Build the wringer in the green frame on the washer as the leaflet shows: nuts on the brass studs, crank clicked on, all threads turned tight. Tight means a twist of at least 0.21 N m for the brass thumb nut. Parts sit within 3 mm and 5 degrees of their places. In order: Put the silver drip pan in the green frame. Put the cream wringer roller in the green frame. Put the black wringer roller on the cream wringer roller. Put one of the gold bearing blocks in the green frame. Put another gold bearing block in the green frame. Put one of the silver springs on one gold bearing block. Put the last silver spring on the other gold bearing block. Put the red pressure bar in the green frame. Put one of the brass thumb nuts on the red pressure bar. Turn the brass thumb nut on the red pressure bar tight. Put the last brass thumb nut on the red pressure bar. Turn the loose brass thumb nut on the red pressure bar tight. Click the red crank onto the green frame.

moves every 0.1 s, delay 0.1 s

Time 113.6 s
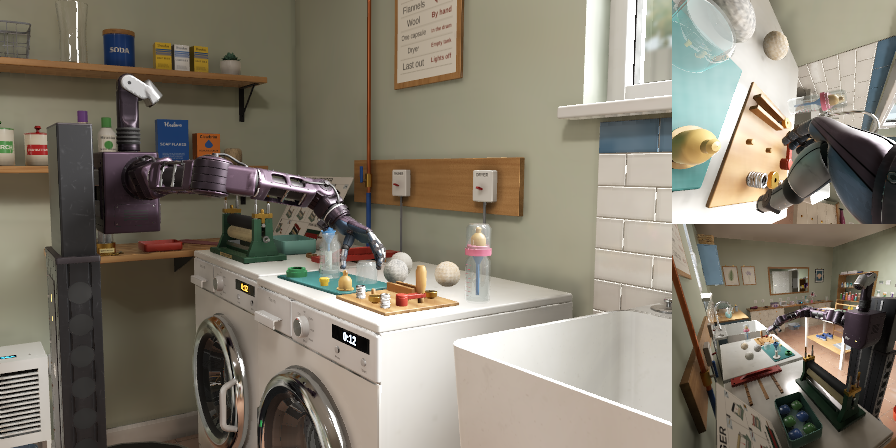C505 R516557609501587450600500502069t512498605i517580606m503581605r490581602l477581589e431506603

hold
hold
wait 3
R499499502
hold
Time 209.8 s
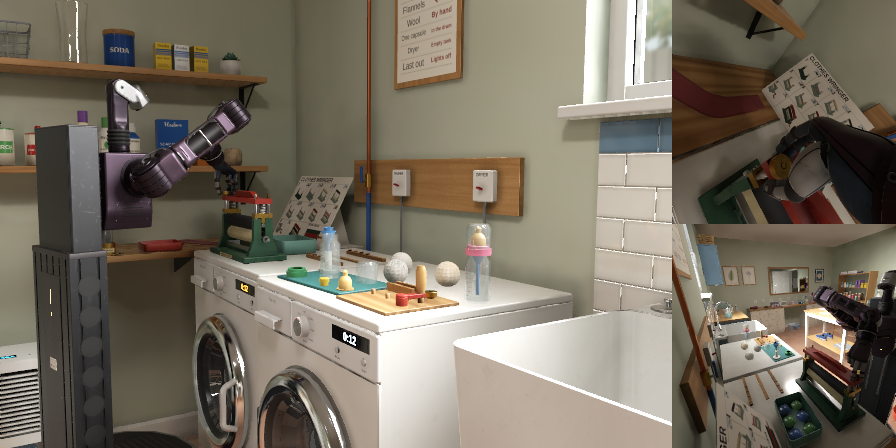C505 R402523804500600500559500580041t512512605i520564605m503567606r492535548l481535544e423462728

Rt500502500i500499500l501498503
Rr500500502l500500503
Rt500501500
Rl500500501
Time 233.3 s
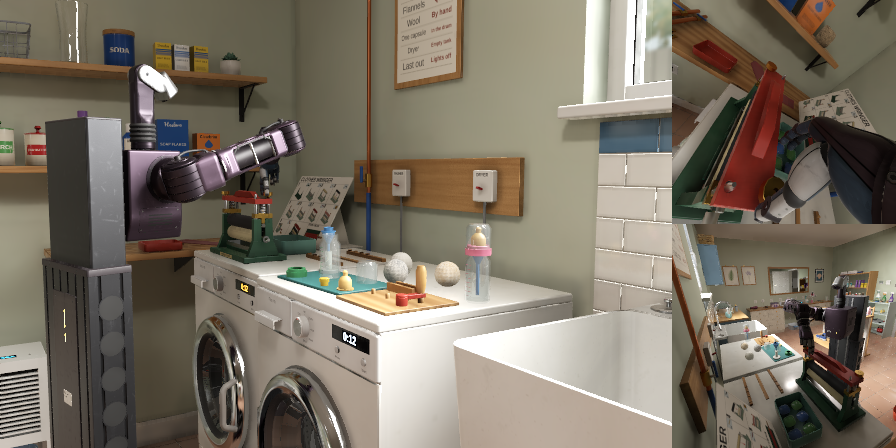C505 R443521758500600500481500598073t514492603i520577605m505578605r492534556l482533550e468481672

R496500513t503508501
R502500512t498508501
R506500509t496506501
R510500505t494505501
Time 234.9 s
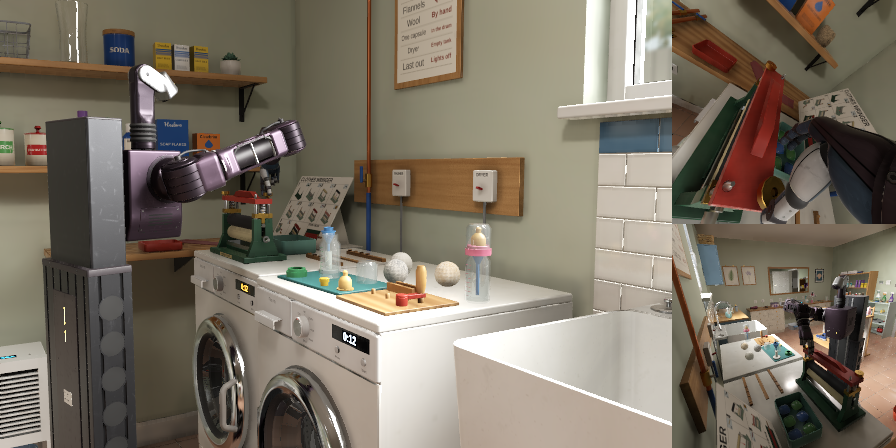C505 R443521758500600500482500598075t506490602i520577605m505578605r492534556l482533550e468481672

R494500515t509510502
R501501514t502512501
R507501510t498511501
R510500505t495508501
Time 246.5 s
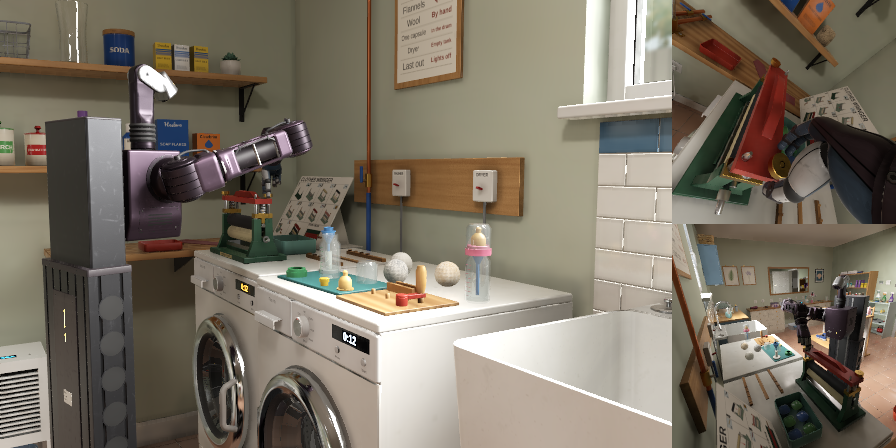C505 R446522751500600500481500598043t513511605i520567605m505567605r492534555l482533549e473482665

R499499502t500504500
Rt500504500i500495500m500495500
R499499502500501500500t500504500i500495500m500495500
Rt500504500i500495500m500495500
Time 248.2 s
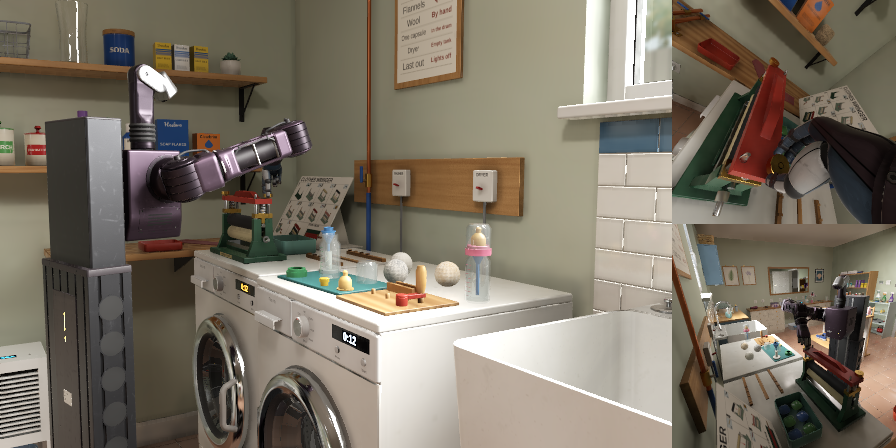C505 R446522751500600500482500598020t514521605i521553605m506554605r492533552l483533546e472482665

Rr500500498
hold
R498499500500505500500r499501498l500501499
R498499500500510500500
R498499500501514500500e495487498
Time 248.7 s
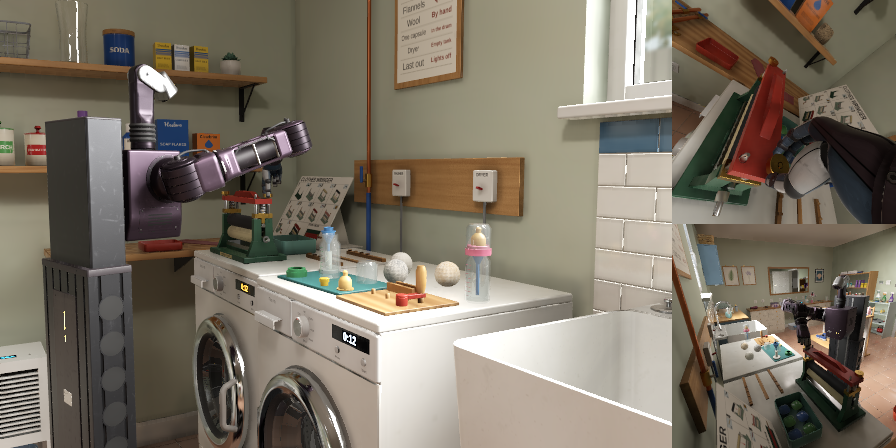C505 R446522751500600500485500599020t514521605i522552605m507554605r492533549l483533545e472482665

R499499500501515500500
R499499500500515500500t505535485r500501499l500501499
R499499500500515500500
R499499500500515499500t508534485i496485494m497482491
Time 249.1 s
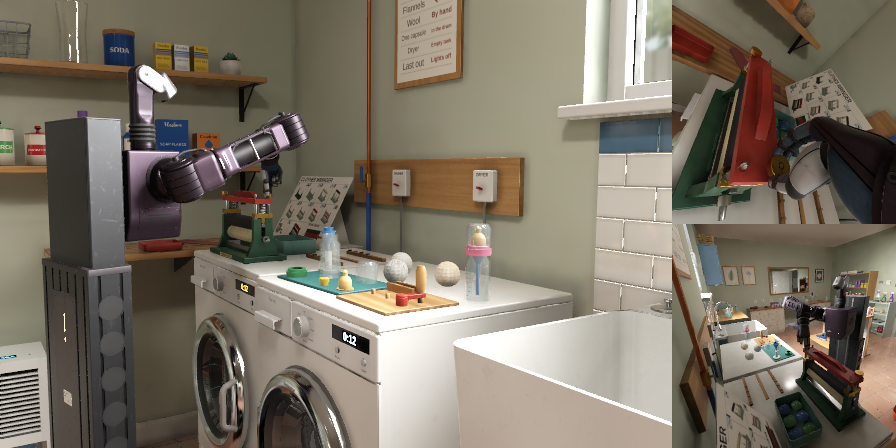C505 R446522751500600500505500600020t510521604i522551605m507555605r491534548l482534544e470477665

R500499500500515499500
R500499500500515500500t511534485m497481491r500501499
R500499500500515500500
R500499500500515500500t513535485e490489505
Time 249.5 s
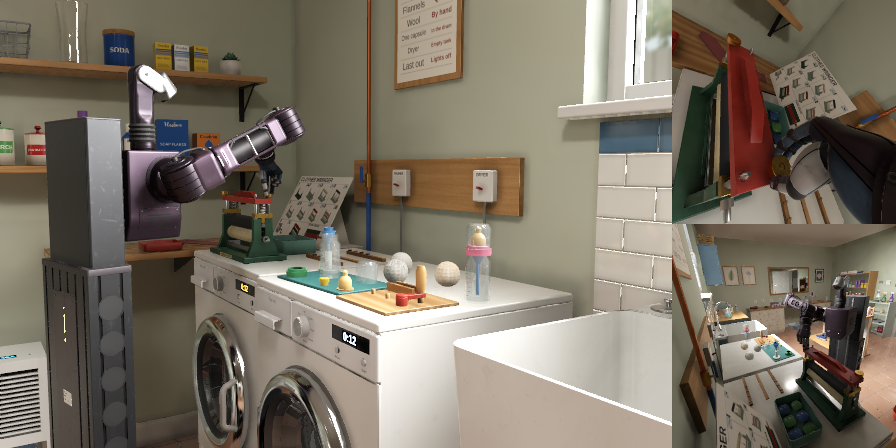C505 R446522751500600500525500597019t508521604i522551605m507555605r492535548l482535543e467473666

R500499500500515500500
R499499500500515500500
R500499500500515500500t513535484m496480490
R500499499500512500500
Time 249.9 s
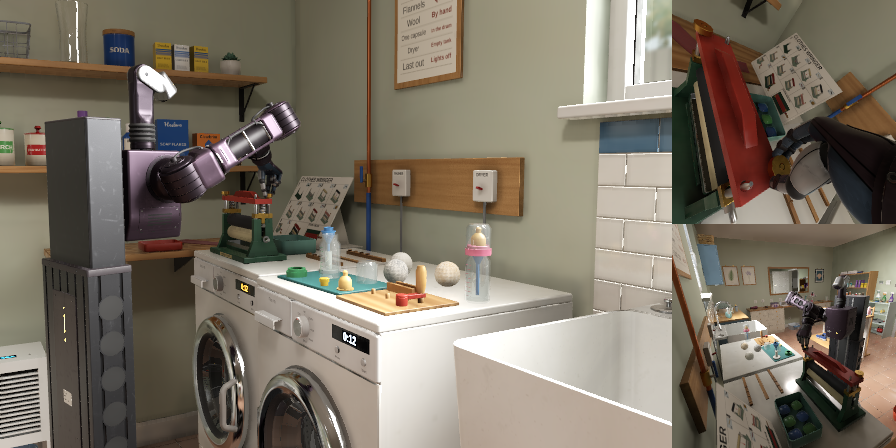C505 R446522752500600500545500589019t509521604i522550605m508555605r492536547l482535543e464470668

R500499499500508500500t514535484
R500499499500506500500
R499499500500505499500i495484493m502484492
R499499500500506499500
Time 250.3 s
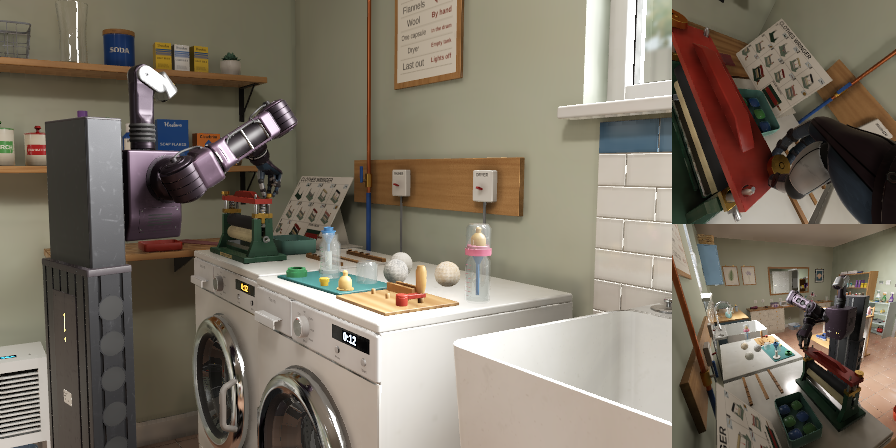C505 R446522751500600501555500583018t511522604i523551605m501553605r492536547l482535543e462469670

R499499500500506500500
R499499500500506500500
R500499500500506500500
R500499500500506500500
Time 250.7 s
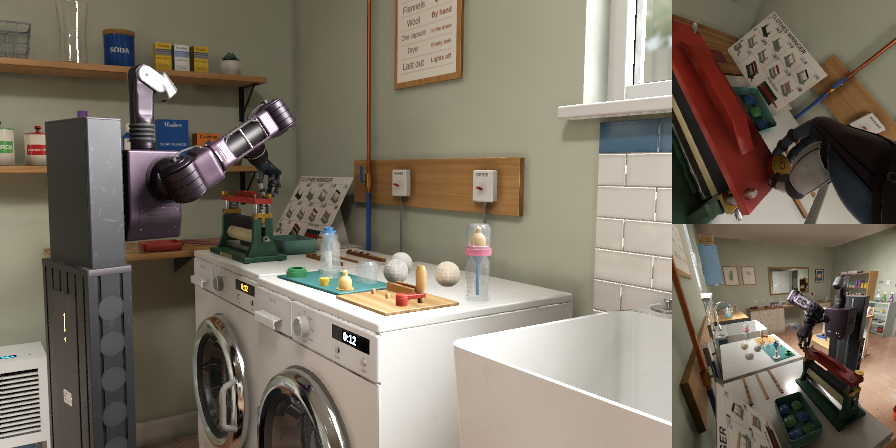C505 R446522751500600501561499579018t511522604i522551605m501554605r492536547l482535543e460468671

R499499500500506500500t513534484i495482492m503483492
R499499500499505500500
R499499500500506500500
R499499500500506500500
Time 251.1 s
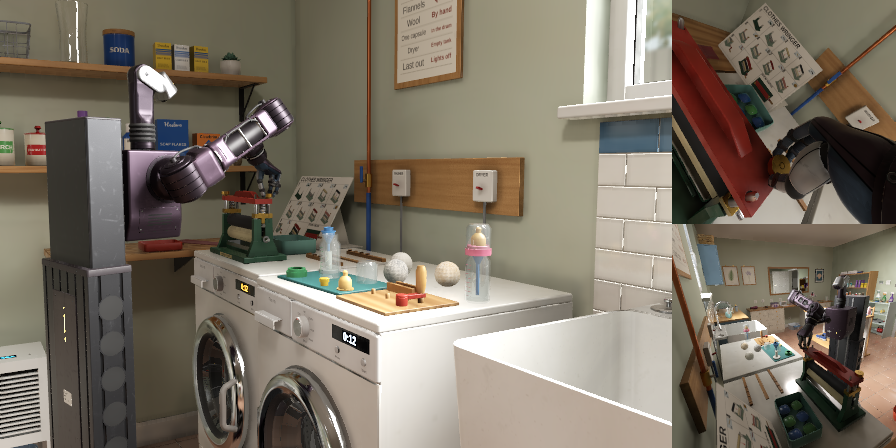C505 R446522751500600500566500575019t511521604i522552605m504555605r492536547l482535543e459468672

R499499500500506500500
R499499500500506500500m499481491
R499500500500500500500
hold
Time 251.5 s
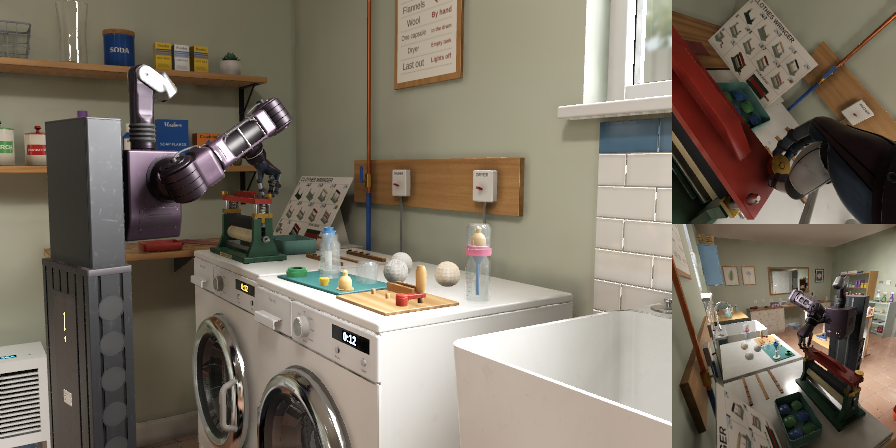C505 R446522751500600500571500570019t511521604i522552605m504555605r492536547l482535543e458467673

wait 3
Rt513533485
Rt507517495i498491497m504491496
Rt500499500i500501500m500501500
Rt500498500i500502500m499502500
Rt500496500i500505500m498504500
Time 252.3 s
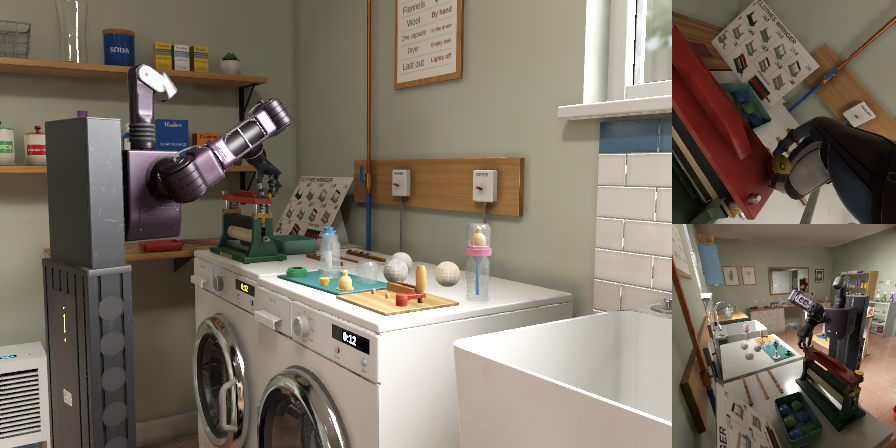C505 R446522752500600500569500572020t511520604i521552605m500554605r492536547l482535543e458468673

Rt501491500i499513500m499512500r500500501l500500501
Rt502490499i499515499m503512500r500499503l500499503
Rt502494500i499511500m505508500r500497504l501498504
R498499500t501499500i499503500m504503500r500499505l500499504
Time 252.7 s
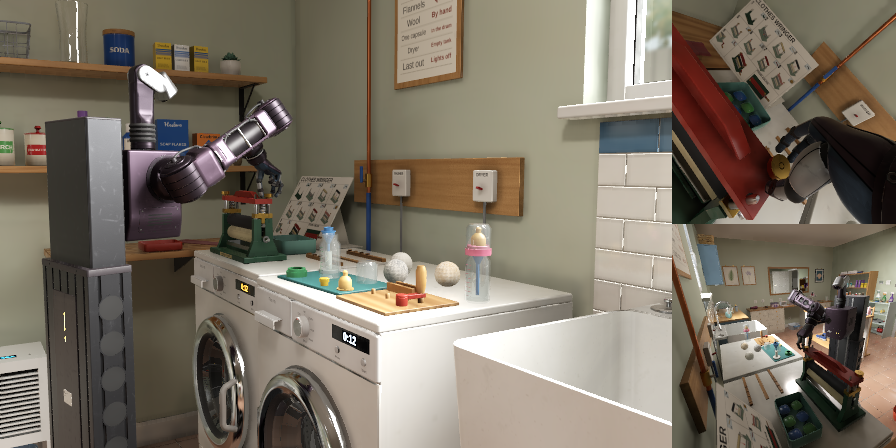C505 R446522751500600500570500571038t511513604i521564605m498564605r492535548l482535544e458468673

Rm504501500
Rr500500503l500500502
Rm502500500
Rm501500500r500500502l500500501
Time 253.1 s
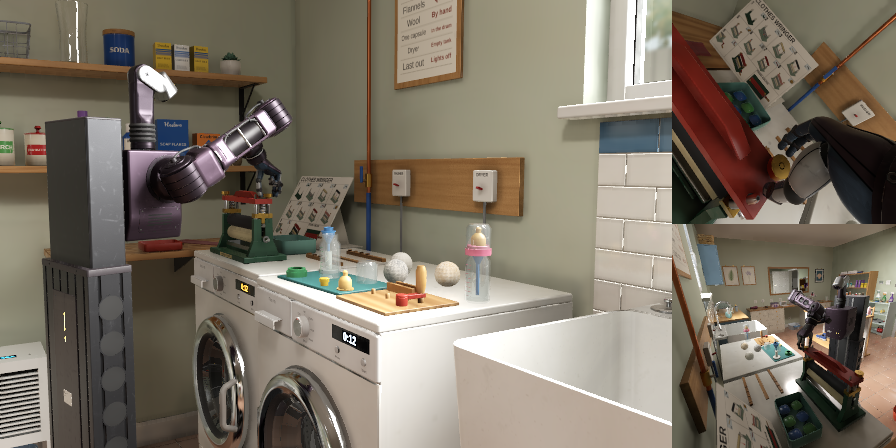C505 R446522751500600500570500571043t512511604i520567605m504567605r492534553l482533548e458468673

Rl500500501
hold
Rr500500501
R499497500t500498500i500502500m500502500l501500501
R499488499
R501480497500499499500e494486493
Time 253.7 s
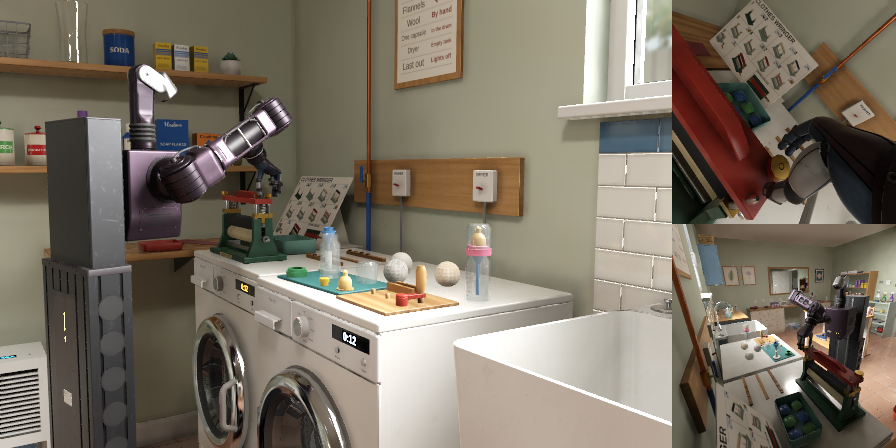C505 R446521752500600500570500571044t512511604i520568605m505567605r492534555l482533550e458467673

R509483487499496497500e499482483
R519492476499493495500e511487473
R531503464498490493500e524495462
R537510458498488492500e530502455
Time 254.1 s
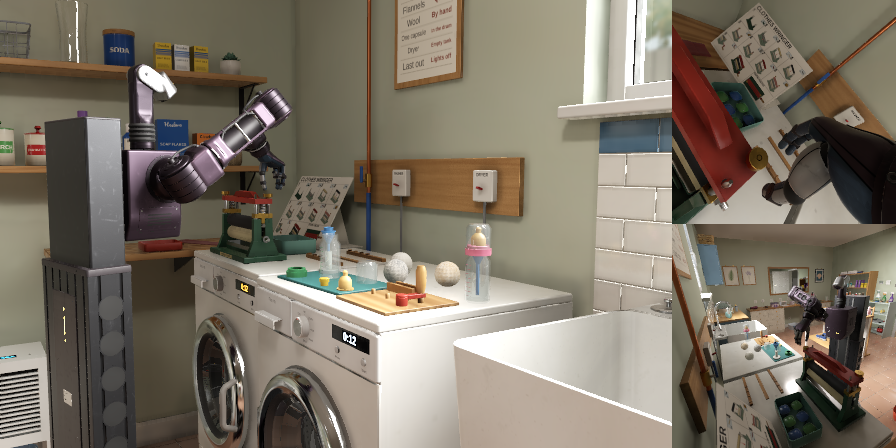C505 R451516745505600500565497576046t512510604i520569605m505569605r492534556l482533550e459462667

R533515459498486493500e532511455
R526516466499486494500e528516460
R518513476499490496500
R511509484500494497500
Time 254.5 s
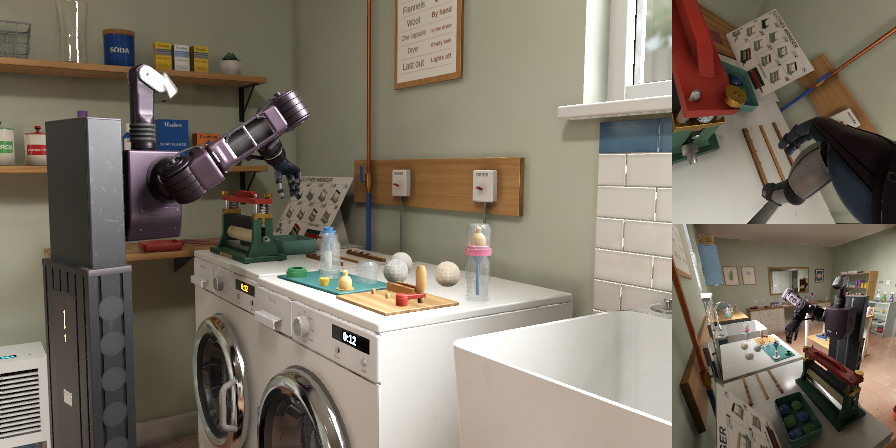C505 R465522730514599500549493587046t512510604i520569605m505569605r492534556l482533550e471465649

R505505492
hold
R499500500499499500500
hold
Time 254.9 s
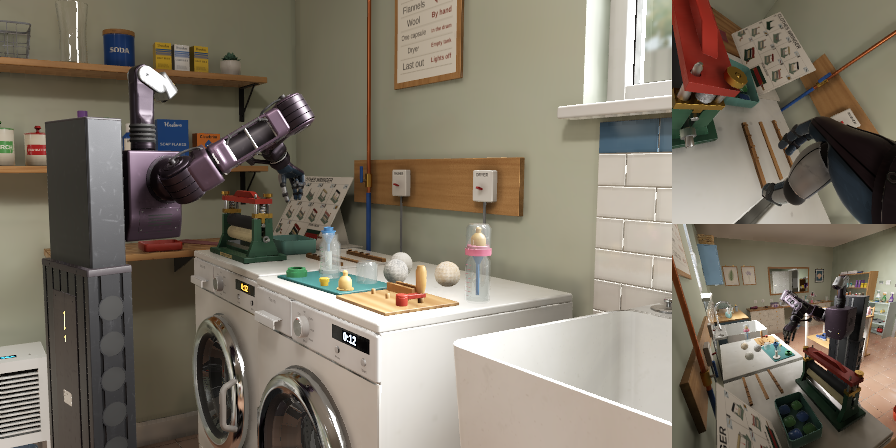C505 R467524727516599500546492589046t512510604i520569605m505569605r492534556l482533550e474468644

R499499500500500500500
hold
hold
R498500501 B497497494
B491488480
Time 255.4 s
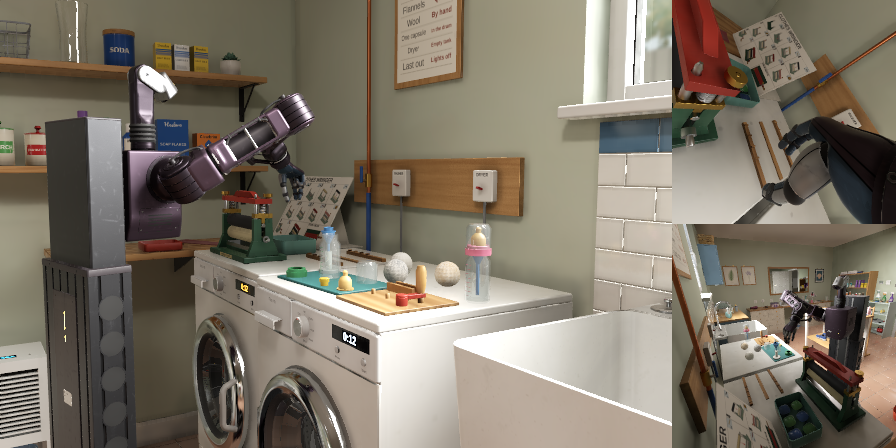C505 R468524727516599500545493589046t512510604i520569605m505569605r492534556l482533550e474468643

B482477462
B474468447
B469464439
B469464440
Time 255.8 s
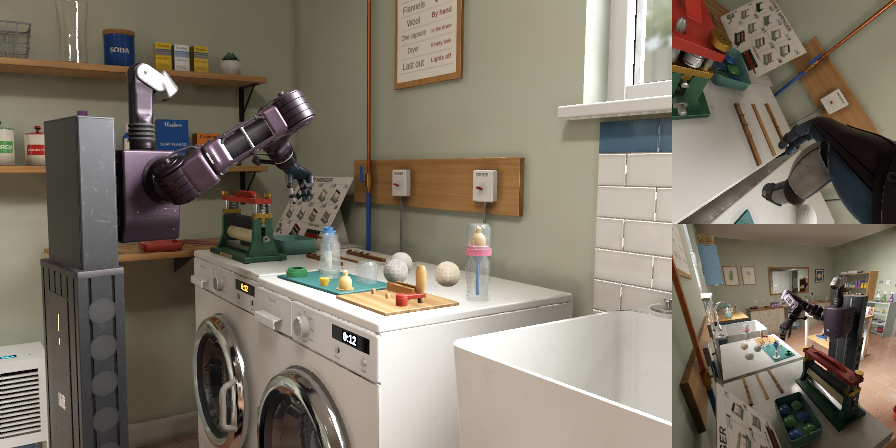C505 R476524707516599498554493584046t512510604i520569605m505569605r492534556l482533550e475468622

B473468446
B481477461
B490488479
hold
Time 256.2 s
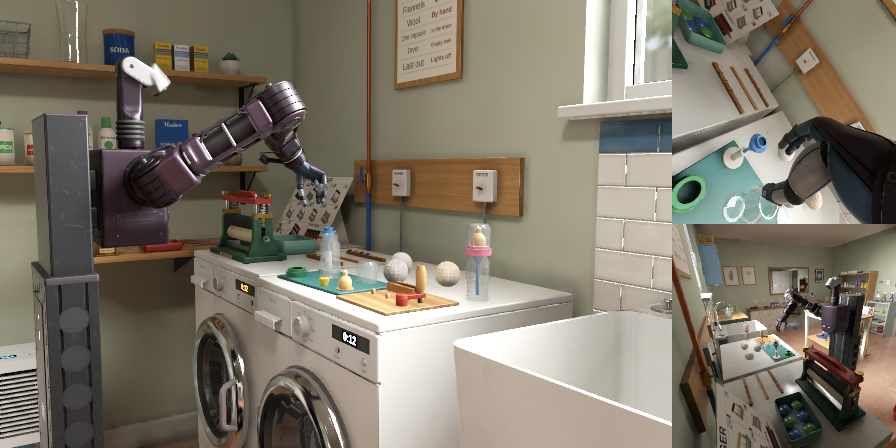C505 R486524670516599497566492574046t512510604i520569605m505569605r492534556l482533550e471468589

hold
hold
hold
hold
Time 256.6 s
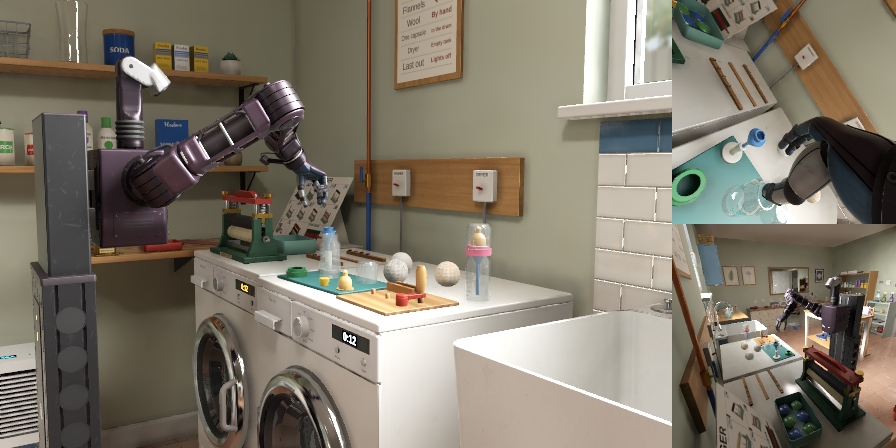C505 R486524670515599496567493574046t512510604i520569605m505569605r492534556l482533550e471468587

hold
hold
hold
hold
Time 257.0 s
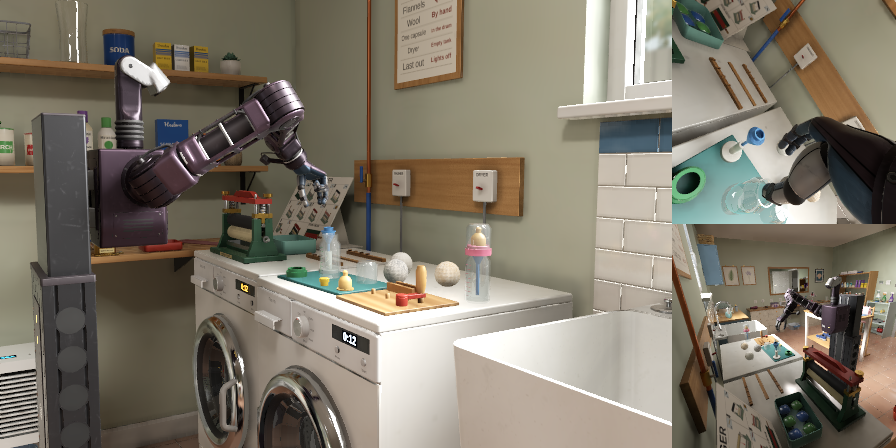C505 R486524669515599496567493574046t512510604i520569605m505569605r492534556l482533550e471468587

R504502491499497499500
R510506480498492499500
R518511467496487499500
R524514458496483500500
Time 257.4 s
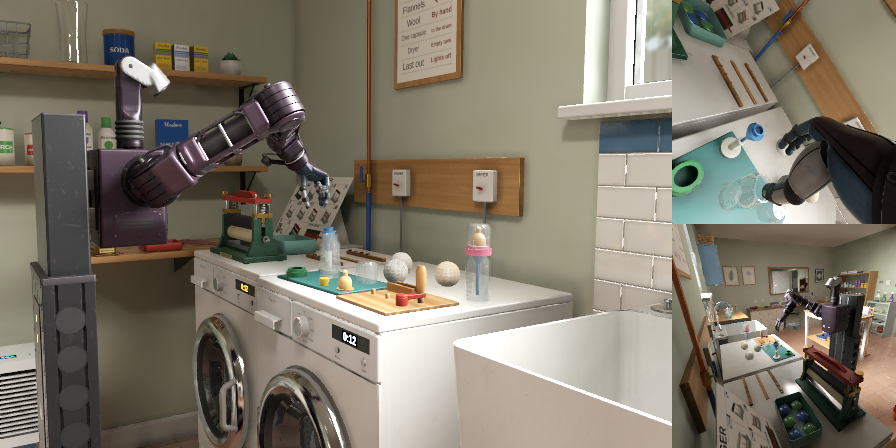C505 R488525665516599495563493577046t512510604i520569605m505569605r492534556l482533550e472470582

R528517452495480499500e499525446
R529518449496479498500e495528447
R529520448496479496500e491528450
R529521447496480495500
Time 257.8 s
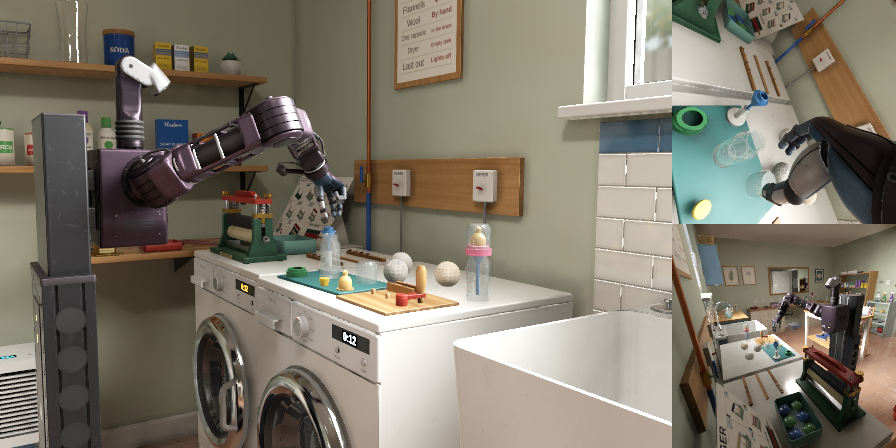C505 R499532647519598494541497591046t512510604i520569605m505569605r492534556l482533550e472480562

R527522447497481494500
R526522447498483493500
R524522446498484491500
R523523446498485490500
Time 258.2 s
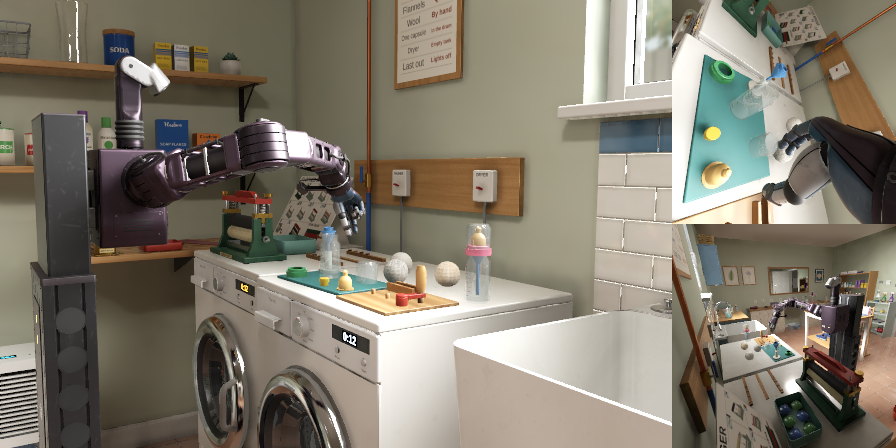C505 R511541625528596498516498599046t512510604i520569605m505569605r492534556l482533550e466493544

R522523445499487489500
R521523445500488488500
R518523446500489487500
R516521450499490487500
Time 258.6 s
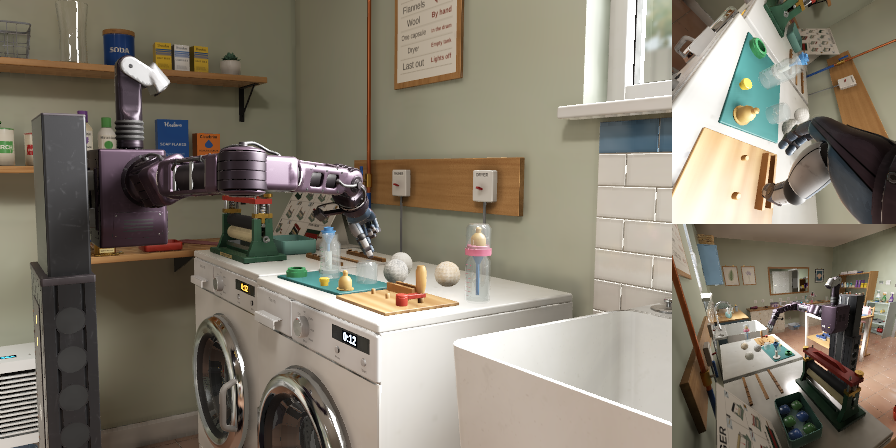C505 R521550603541591504497497600046t512510604i520569605m505569605r492534556l482533550e458504533

R513517458499492489500
R510513466499494491500
R506509476499495494500
R503506485500496496500
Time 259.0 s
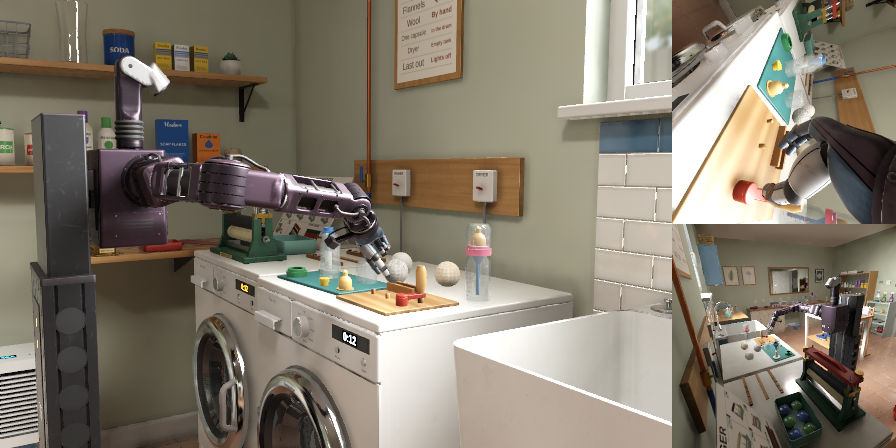C505 R527557585554584509485499599046t512510604i520569605m505569605r492534556l482533550e452508527

R501503493
hold
hold
hold
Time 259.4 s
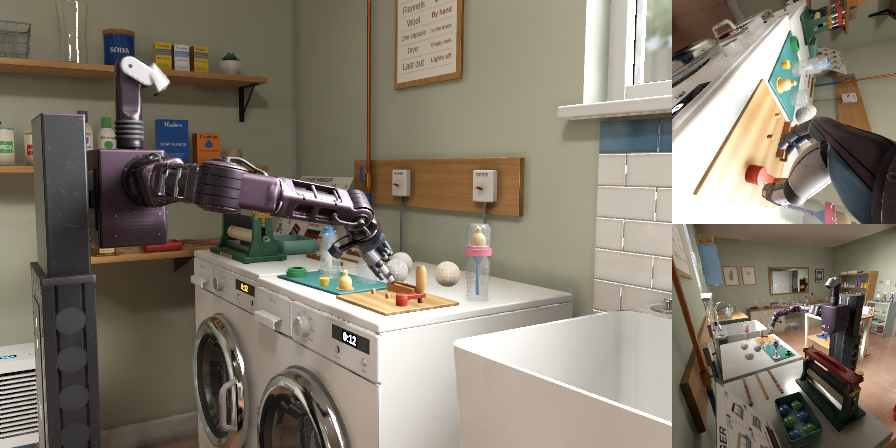C505 R528559580557582511481499598046t512510604i520569605m505569605r492534556l482533550e451509526

hold
R500499502
hold
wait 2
R505509502499500500500
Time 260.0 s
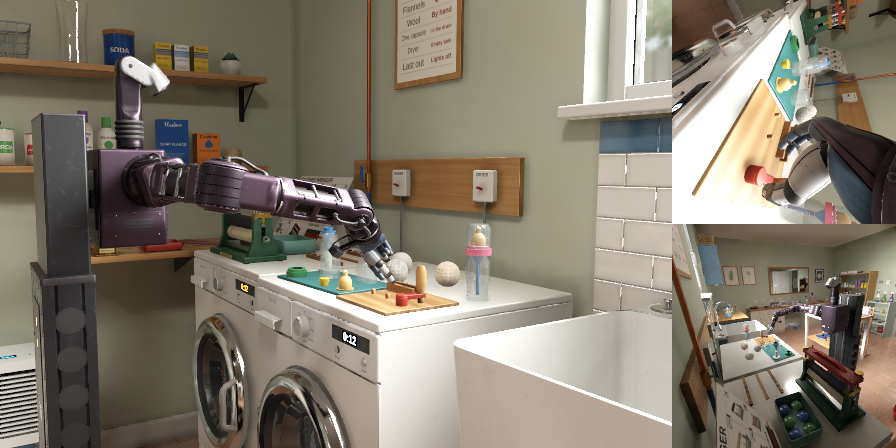C505 R528559581557582511482500598046t512510604i520569605m505569605r492534556l482533550e451509527

R511518504
R514522505
R513520504
R511517503
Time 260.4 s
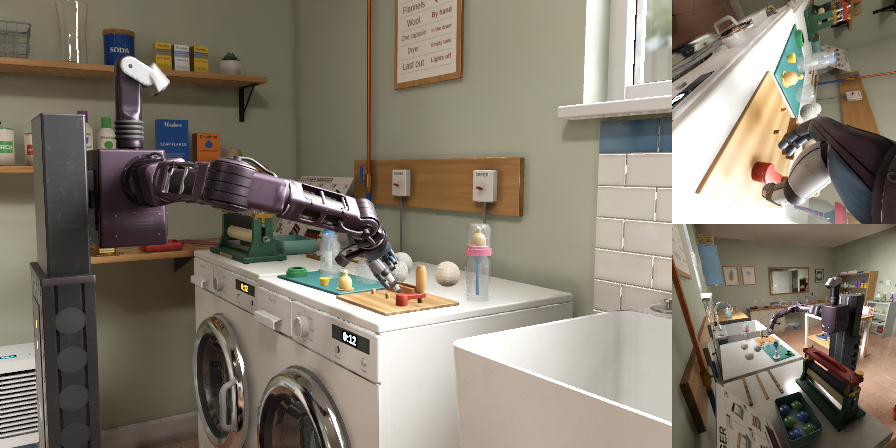C505 R532565582556582511481500598046t512510604i520569605m505569605r492534556l482533550e456509530

R509513503500500500500
R505508502
hold
hold
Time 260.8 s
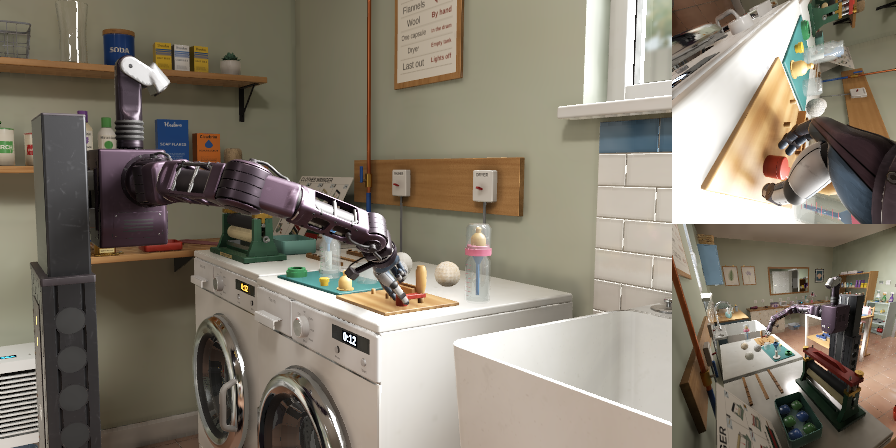C505 R536571582556582511481500598046t512510604i520569605m505569605r492534556l482533550e460509535

hold
hold
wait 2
Rt500513500i500488500m500488500
hold
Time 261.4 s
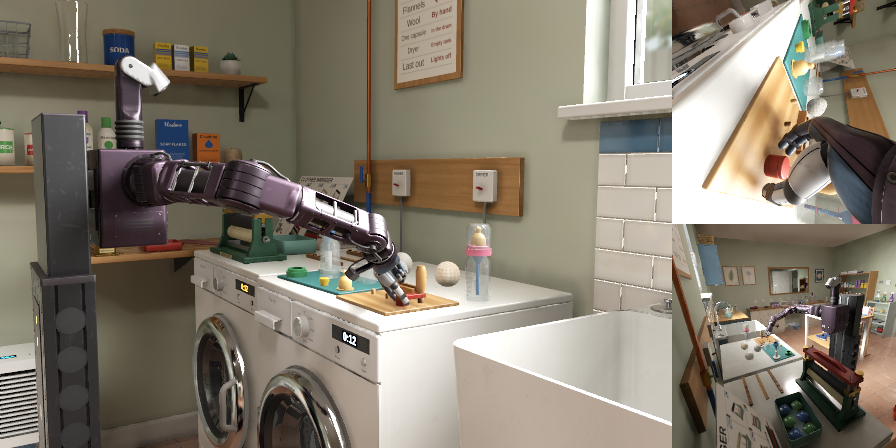C505 R536571582556582511481500598046t512510604i520568605m505568605r492534556l482533550e460509535

Rt500512500i500488500m500488500
Rt500509500i500494500
Rt500498500i500495500m500495500
Rt501504499i500497499m500498499
